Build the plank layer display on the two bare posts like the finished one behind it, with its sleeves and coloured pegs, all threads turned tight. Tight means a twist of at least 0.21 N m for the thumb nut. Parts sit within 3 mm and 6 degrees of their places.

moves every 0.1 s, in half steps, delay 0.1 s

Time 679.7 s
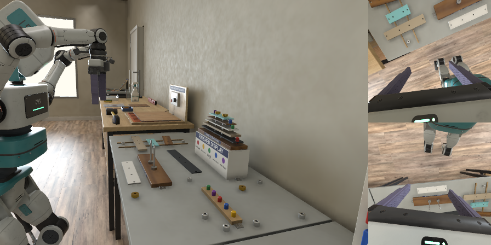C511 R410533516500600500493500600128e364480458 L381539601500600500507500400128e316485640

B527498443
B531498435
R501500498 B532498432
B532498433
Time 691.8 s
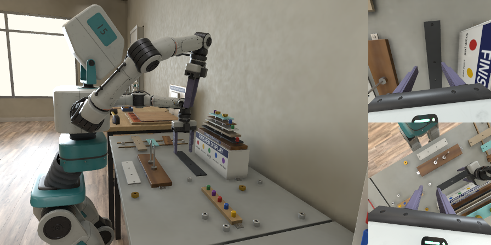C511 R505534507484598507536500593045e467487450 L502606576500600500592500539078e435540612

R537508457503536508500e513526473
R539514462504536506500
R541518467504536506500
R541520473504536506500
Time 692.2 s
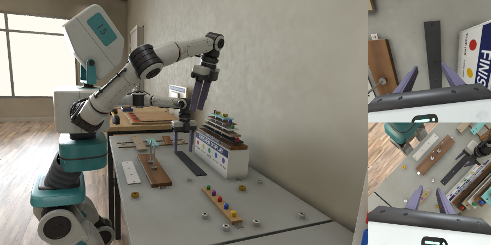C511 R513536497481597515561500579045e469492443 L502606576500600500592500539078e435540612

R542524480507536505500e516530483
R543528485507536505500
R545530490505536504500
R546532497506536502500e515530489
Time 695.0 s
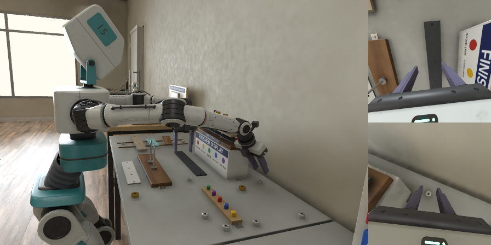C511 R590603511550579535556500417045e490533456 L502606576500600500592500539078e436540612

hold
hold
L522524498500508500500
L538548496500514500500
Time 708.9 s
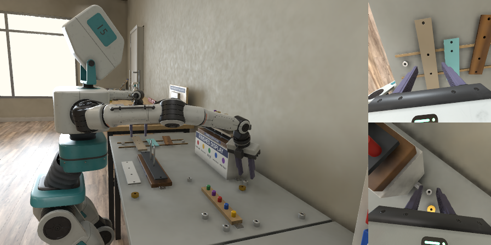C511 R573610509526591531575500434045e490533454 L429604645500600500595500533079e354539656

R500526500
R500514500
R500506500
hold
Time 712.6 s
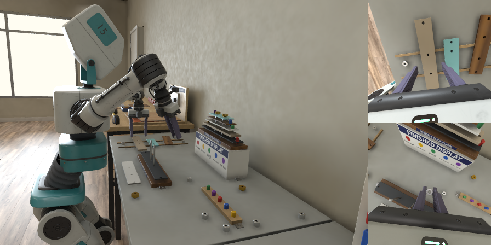C511 R491573532533591524561499421021e472498440 L429604645500600500595500533079e355539656

R410500559501506503500e488454584
R411500557501506503500e482456588
R415500552501506503500
R426504546502504501500
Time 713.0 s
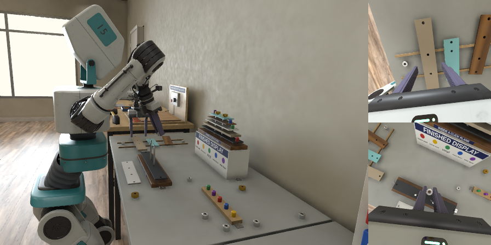C511 R471573544534591523557499418021e469487458 L429604645500600500595500533079e355539656

R451518530502502501500
R476530516
R493522506
hold
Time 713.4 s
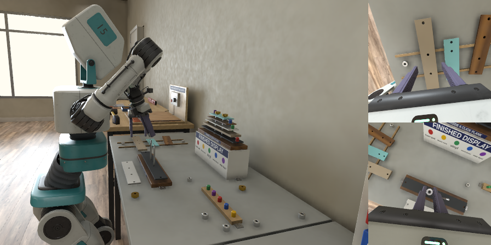C511 R462577550534591523556500417021e466483472 L429604645500600500595500533079e355539656

R500500500
hold
hold
R500508500
R503516499
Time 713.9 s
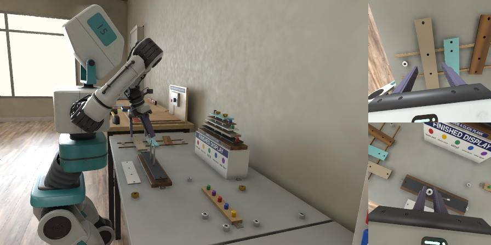C511 R462578550534591523556500417021e466484472 L429604645500600500595500533079e355539656

R503524499
R500526500
R500516500
R498506499
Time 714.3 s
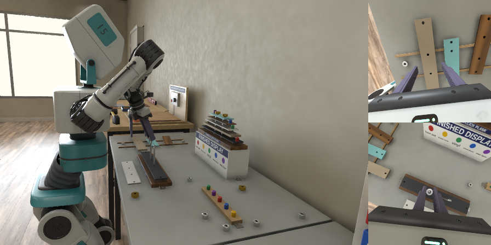C511 R462582550534591523556500417021e467485475 L429604645500600500595500533079e355539656

hold
hold
R498530499
R498562499e506512539
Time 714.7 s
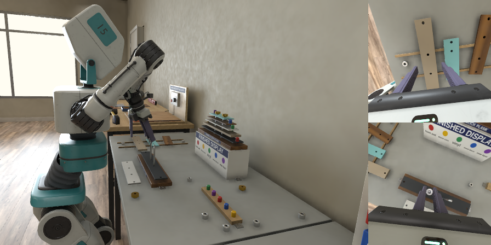C511 R462583550534591523556500417021e467485475 L429604645500600500595500533079e355539656

R498574499
R498572499
R498570499
R498566499
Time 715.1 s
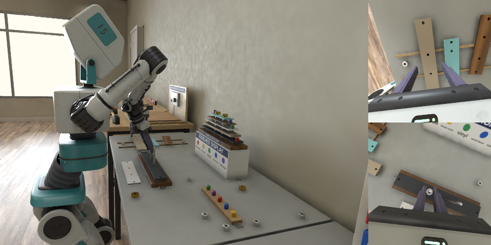C511 R462599550534591523556500417021e470489484 L429604645500600500595500533079e355539656

R498544499
R498520499500500500519e500508515
R498506499
hold
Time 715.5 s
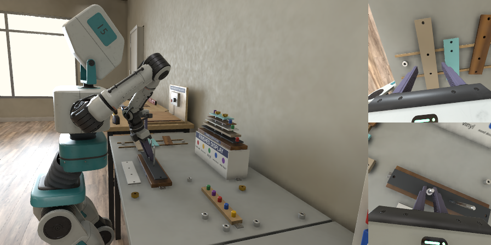C511 R462607550534591523556500417021e472494491 L429604645500600500595500533079e355539656

hold
R502500501
hold
R500494500
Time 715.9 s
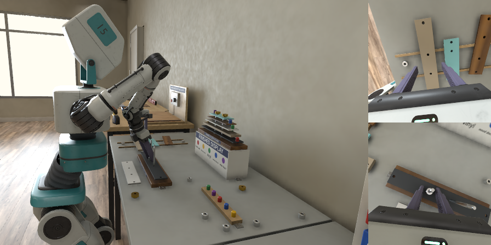C511 R462608550534591523556500417040e472494491 L429604645500600500595500533079e355539656

R500468500
R500440500
R500416500
R503404497
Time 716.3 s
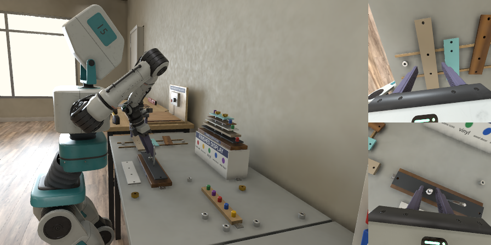C511 R462598550534591523556500417040e471491486 L429604645500600500595500533079e355539656

R514408491e481470428
R528422479497502501505
R548452461
R567484445500500500500
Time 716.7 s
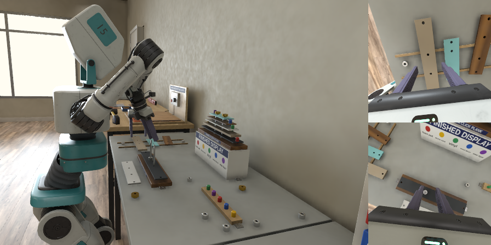C511 R466579547534591522555500417040e467484471 L429604645500600500595500533079e355539656

R576506433
R572516428e511538408
R565520425497496501500e503542406
R558520420494492504500e498552402
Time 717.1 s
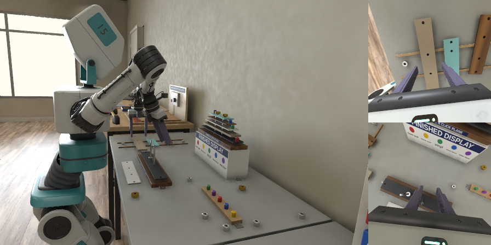C511 R482581532533592523556501417045e471492449 L429604645500600500595500533079e355539656

R549522414493488508500e499572400
R542522411492486510500e494586401
R539522408490486509500e487592409
R537522407491484507500e475584421
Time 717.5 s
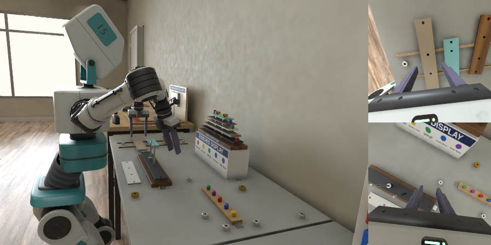C511 R493586512524595521564501423045e470508426 L429604645500600500595500533079e354539656

R535520406491484507500e468576434
R536520405490486509500
R536522405488486508500
R536522405489484506500
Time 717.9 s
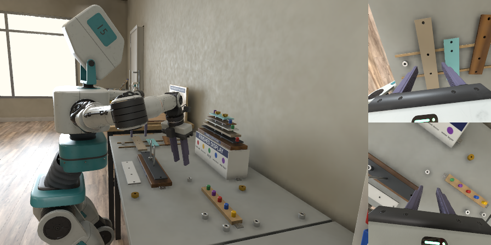C511 R501590491516597518573501431045e463525411 L429604645500600500595500533079e355539656

R536522405489484506500
R535522406489484506500
R537520407489484506500
R538520405489484506500
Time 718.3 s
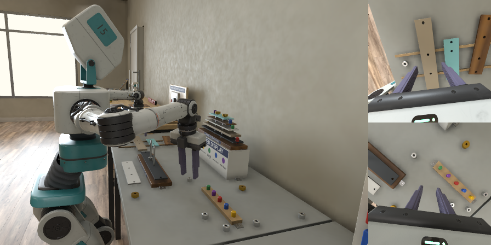C511 R508595470508599512581501441045e456534404 L429604645500600500595500533079e355539656

R536520405487486506500
R536520405487486506500
R536520411489486506500
R532520420490486504500
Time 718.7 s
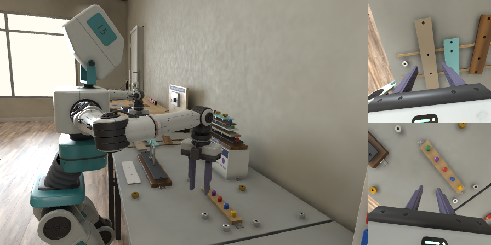C511 R516600449502600505587501450045e454538402 L429604645500600500595500533079e355539656

R522526444491490501500
R512530470494494500500
R506520490
hold
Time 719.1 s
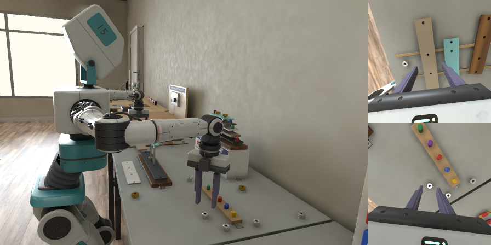C511 R520606438500600500590500456045e454538402 L429604645500600500595500533079e355539656

R500500500
hold
R499504502
R499522504
R498542506
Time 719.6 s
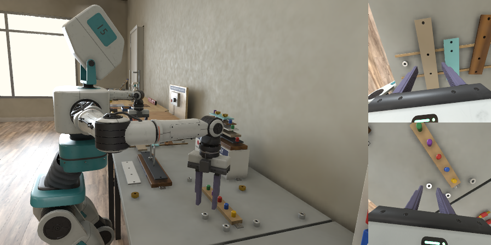C511 R521606438500600500590500456045e455538402 L429604645500600500595500533079e355539656

R498546506
R499538502
R500526500
R502514501
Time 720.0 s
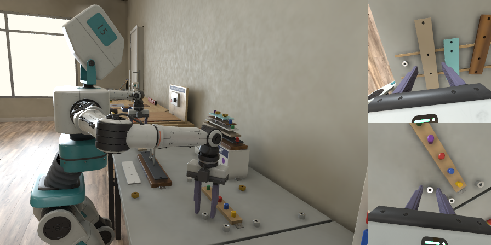C511 R520615439500600500590500456045e455539403 L429604645500600500595500533079e355539656

R500506500
hold
R500500500500500500460
R500500500500500500460
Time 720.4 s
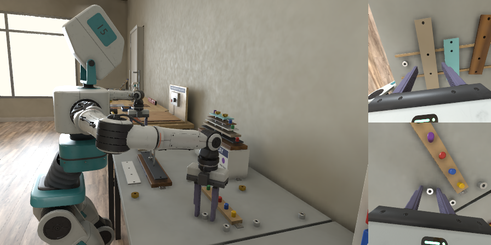C511 R520617439500600500590500456045e455539403 L429604645500600500595500533079e355539656

R500500500500500500460
hold
R500500500500500500460
R500500500500500500479
hold
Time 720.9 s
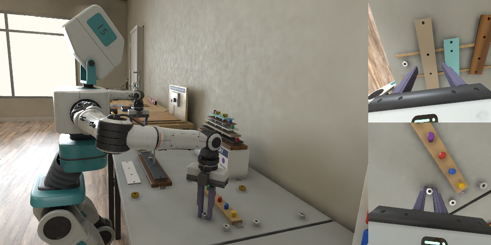C511 R520617439500600500590500456021e455539403 L429604645500600500595500533079e355539656

hold
R499470504
R496440511
R482428529
R470432548
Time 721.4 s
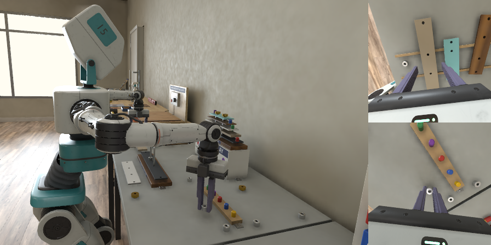C511 R519609441501600500590499456021e455539403 L429604645500600500595500533079e355539656

R461446566
R455462579
R451472584
R449474585
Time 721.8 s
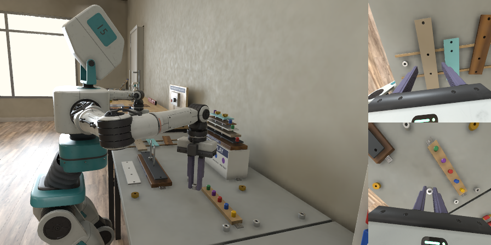C511 R512599454501600499590499456021e456536404 L429604645500600500595500533079e355539656

R451474584
R451474584
R451474584e532462532
R451474584
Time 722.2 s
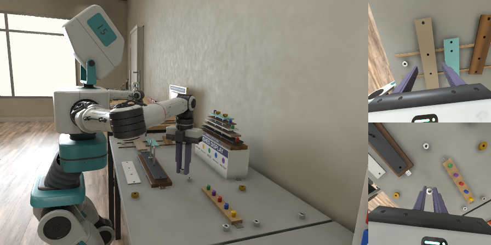C511 R499592475500600499590499456021e463532409 L429604645500600500595500533079e355539656

R451472584
R451474584
R451474584
R450472583
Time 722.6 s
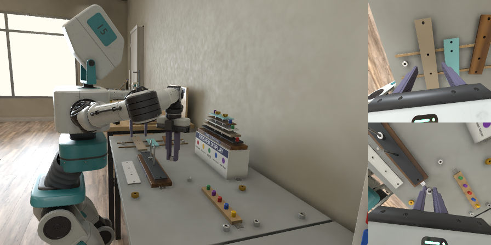C511 R488586494500600499590499456021e471522420 L429604645500600500595500533079e355539656

R450472583e528452569
R451474584e524450574
R453472585e520456579
R451474584e515460581
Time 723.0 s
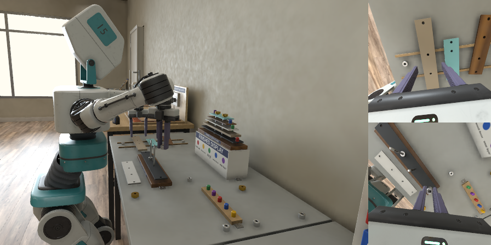C511 R477580513500600499590499456021e478512436 L429604645500600500595500533079e355539656

R454476577e510466577
R461482566502500501500e506472567
R476504544
R489522523
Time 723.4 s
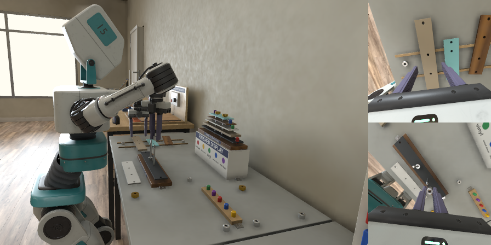C511 R468576528500600499590499456021e481504454 L429604645500600500595500533079e355539656

R497518507
R499506502
hold
hold
R501510498
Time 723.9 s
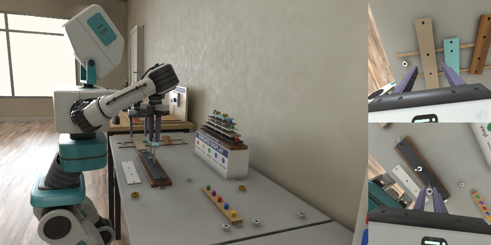C511 R467579530500600500590500456021e481504457 L429604645500600500595500533079e355539656

R501518498
R501524498
R500526500
R500518500
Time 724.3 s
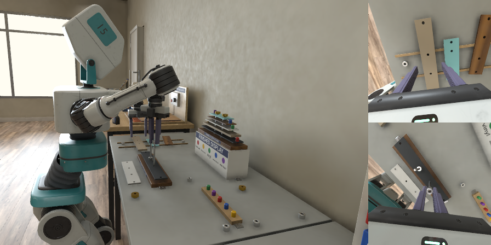C511 R467582530500600500590500456021e482506457 L429604645500600500595500533079e355539656

R500506500
hold
hold
R500530500 L501522498500502500500
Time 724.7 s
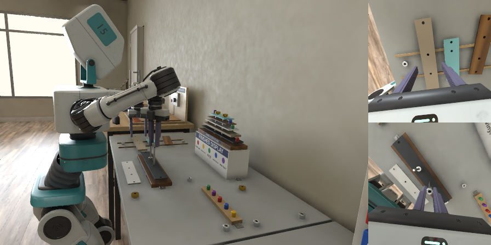C511 R467584530500600500590500456021e483507458 L429604645500600500595500533079e355539656

R500560500 L500544496
R500572500 L501548496
R500570500e512522509 L501540498
R500570500 L500528500
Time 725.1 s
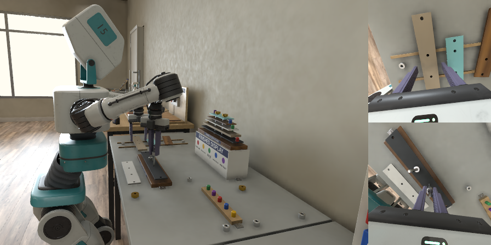C511 R467597530500600499590500456021e485511459 L429613644500600500595500532079e355541656

R500564500 L500514500
R500544500 L500506500
R500520500
hold
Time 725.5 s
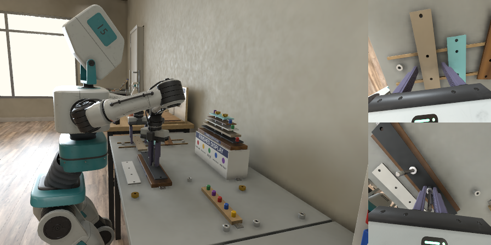C511 R467609530500600500590500456021e487516462 L429616644500600500595500532079e355541656

hold
R500502500500500500519 L500500500500500500460
L500500500500500500460
L500500500500500500460
hold
L500500500500500500460
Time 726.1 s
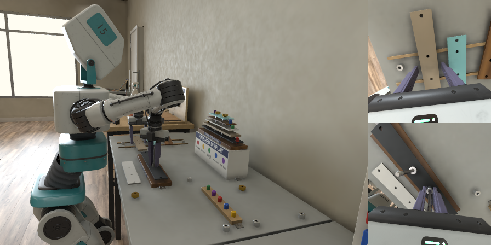C511 R467609530500600500590500456031e487517462 L429616644500600500595500532065e355541656

L500498500500500500490
L500498500500500500490
R500500500 L502498501500500500490
hold
L500498500
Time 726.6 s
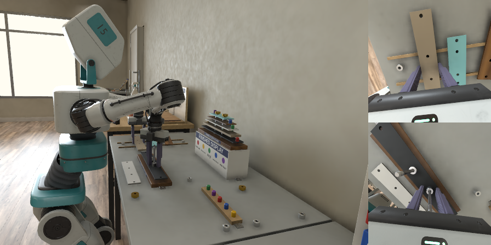C511 R467609530500600500590500456040e488517462 L429616644500600500595500532055e355542656

hold
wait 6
R500466500 L500466500
R500432500 L500432500
R500408500 L500410494
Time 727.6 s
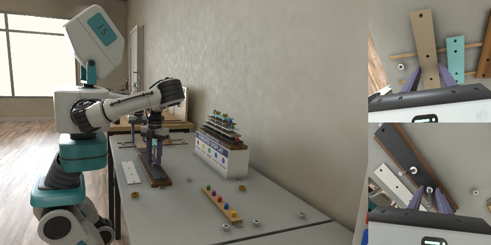C511 R467604530500600500590500456040e487515462 L429611644500600500595500532055e355541656

R501400498 L504402484
R510406497e478460478 L511404468
R526424493 L518414449e542472502
R555458487 L524434430e554466500
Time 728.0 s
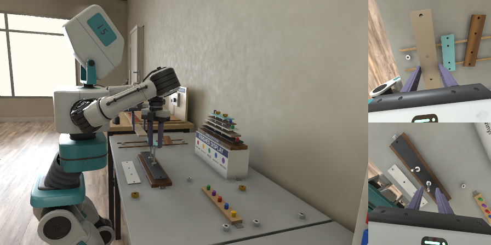C511 R469583530500600500590500456040e483507457 L431590639500600500595499532055e357537656

R580492478500500500505 L530454415
R587516459 L533474408
R580524439 L532484403
R565522423 L533488401
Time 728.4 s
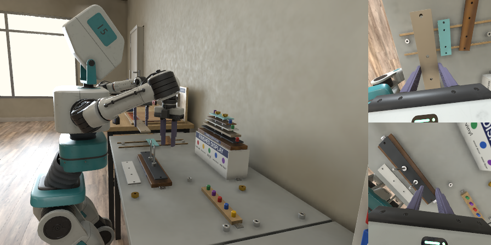C511 R486582523500600500590500456044e482509449 L437582620500600501595500532055e371531656

R553520409 L533490401e582472479
R547520405 L533490401e582470472
R545520404 L532488403e582474466
R545518404 L532490403e584476458
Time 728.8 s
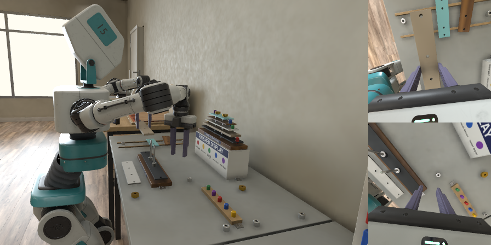C511 R498587503500600500590500456045e478517432 L444580598500600501595500532055e390525651

R547518405 L534490404e582476451
R546518406 L532488403e581478444
R544518406 L532488403e576478438
R545518404 L532490403498500499500e570478433
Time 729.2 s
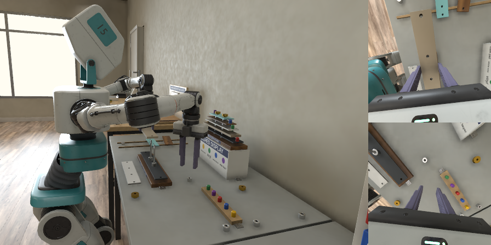C511 R508591482500600501590500456045e471525418 L452578576500600501595500532055e409520640

R545520404 L532490403e566482427
R545520404 L532488403e561484423
R547518405 L532488403e553484420
R546518406 L531492411e544488423
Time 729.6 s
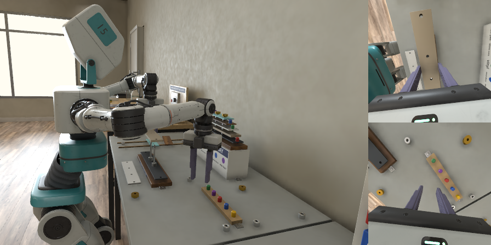C511 R518595460500600501590500456045e463531409 L459576555500600501595500532055e424516623

R544518406 L526496424e534492432
R545518404 L518510449
R546518406 L510524476
R544518412498500499500 L503520493
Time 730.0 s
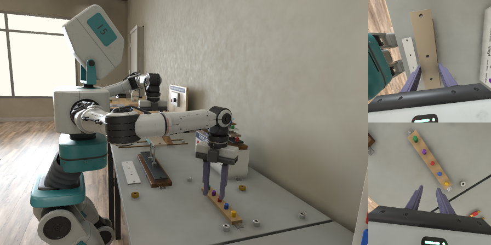C511 R528599438500600501590501456045e460535406 L464577540500600501595500532055e432514608

R539518419
R527524442
R516530470
R508520490
